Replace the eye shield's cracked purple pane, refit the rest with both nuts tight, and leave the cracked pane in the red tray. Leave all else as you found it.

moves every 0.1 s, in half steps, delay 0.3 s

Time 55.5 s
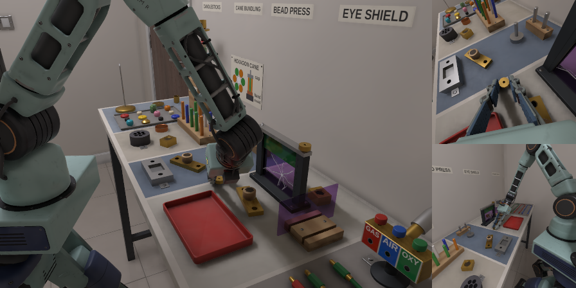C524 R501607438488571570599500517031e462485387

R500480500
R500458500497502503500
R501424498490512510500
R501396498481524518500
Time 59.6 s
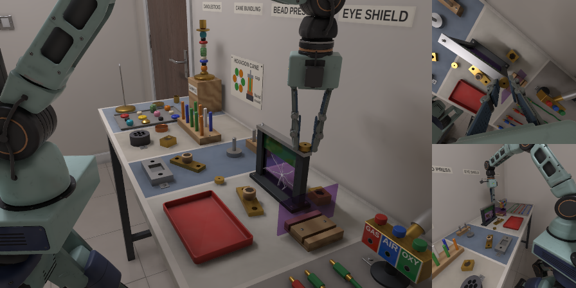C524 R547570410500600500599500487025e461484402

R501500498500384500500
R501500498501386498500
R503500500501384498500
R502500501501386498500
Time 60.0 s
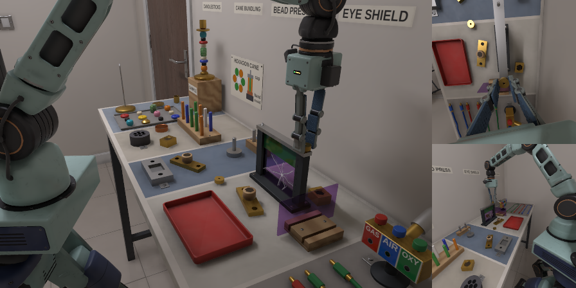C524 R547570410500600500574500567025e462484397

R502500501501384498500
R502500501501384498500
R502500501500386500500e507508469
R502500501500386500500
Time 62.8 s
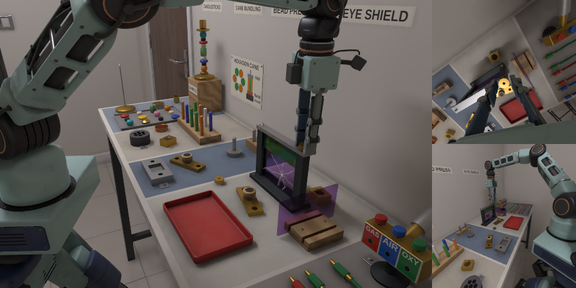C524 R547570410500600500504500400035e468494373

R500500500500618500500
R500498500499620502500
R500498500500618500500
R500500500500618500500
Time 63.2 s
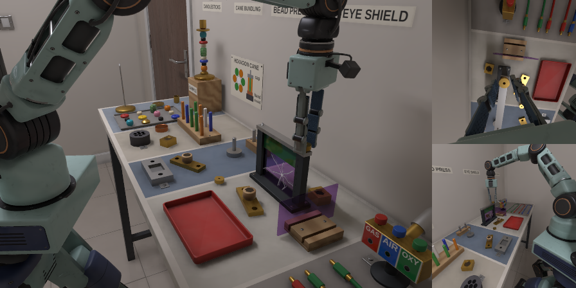C524 R547570410500600500424500435035e466490377

R498500499500620500500
R502500501500620500500
R499500502502618501500e498496519
R500500500500620503500
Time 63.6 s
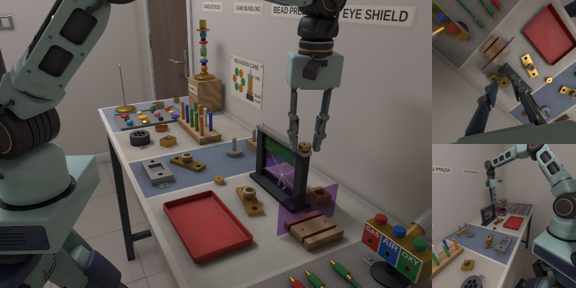C524 R547570410500600500402500518035e464487383

R501500498499620502500
R500500500500618500500
R497500500500618500500
R500500500499620502500
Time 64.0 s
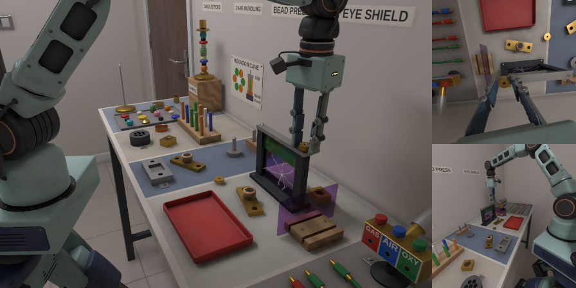C524 R547570410499600500453499588035e463486388

R502500501499618502500
R500500500500620500500
R500500500500618500500e496496515
R500500500500618500500
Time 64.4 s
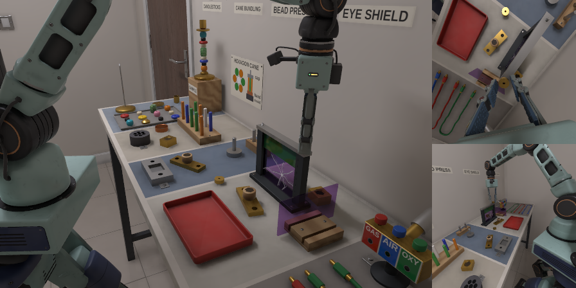C524 R547570410499600500539500592035e462484394

R501500498499612502487
R500500500500564500500
R500500500500508500500
R500500500500448500500
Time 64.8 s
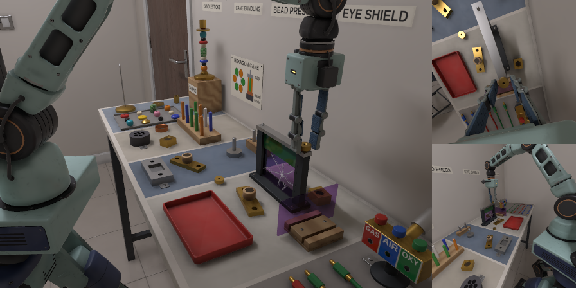C524 R547570410500600501596500528035e461484398

R500500500498402499500
R500500500501384498495
R500500500500382500500
R500500500500380500500
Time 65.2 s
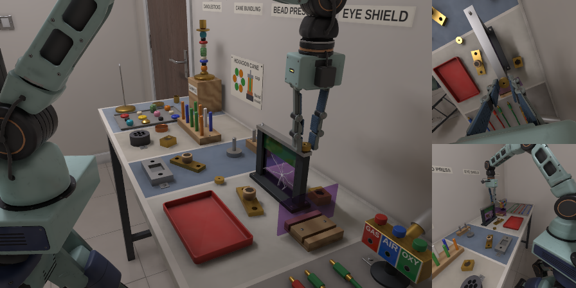C524 R547570410500600500593500536026e461484399

R502500501500382500500
R502500501502380501500e505508468
R502500501503380500500
R502500501501380498500
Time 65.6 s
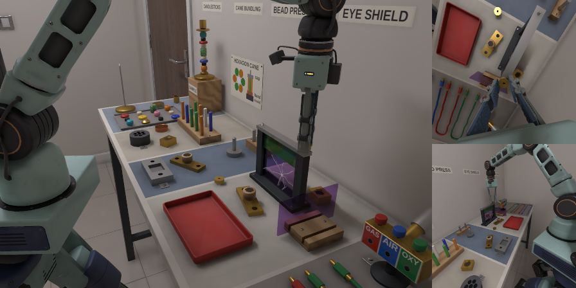C524 R547570410500600500531500595026e462484395

R500500500501380498500
R500500500500380500500
R500500500500382500500
R500500500500380500500
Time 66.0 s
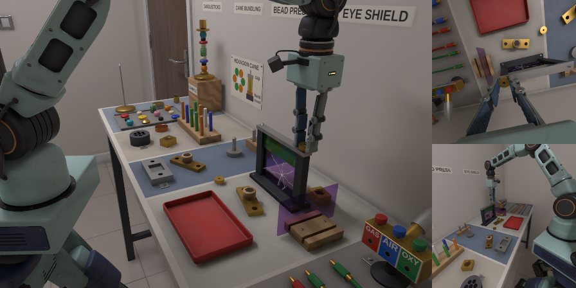C524 R547570410500600500445500583025e463485389

R500500500500382500500
R500500500500380500500
R501500498503380500500e508516468
R501500498503382500500
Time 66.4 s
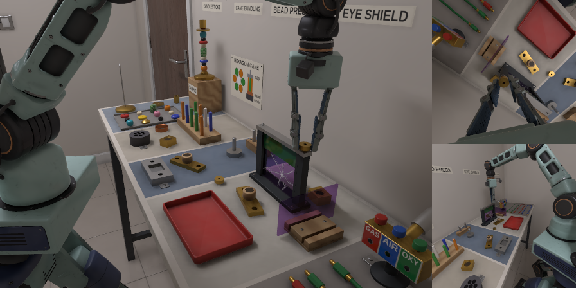C524 R547569410500600500400500509025e464487384

R501500498501380498500
R501500498500380497500
R503500500501380498500
R503500500501382498500e513522472
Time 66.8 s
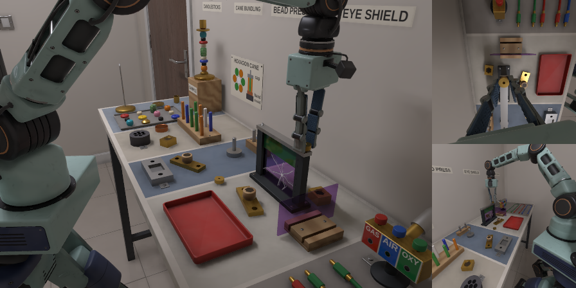C524 R547569410499600501431500428025e466490378

R502500501501390498510
R502500501501436498500
R502500501500492500500
R500500500500552500500
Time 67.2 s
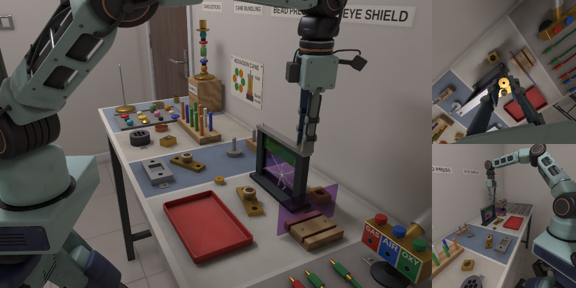C524 R546569410500600500513500401025e468494373

R499500502500596500500
R500500500500614500500
R500500500500618500500
R500500500500620500500
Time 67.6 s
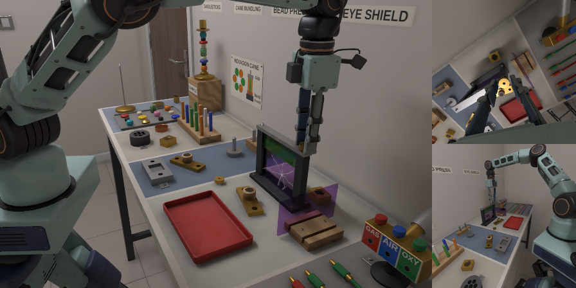C524 R547569410500600500504500400036e468494373

R499500502500620500500e494488521
R500500500500618500500
R501500498502620501500
R500498500500620500500
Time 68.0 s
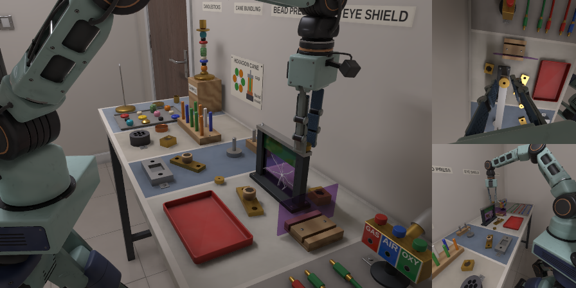C524 R547569410500600500425500434035e466490378

R500500500499620502500
R499500502499618502500
R500500500500618500500
R500500500500618500500
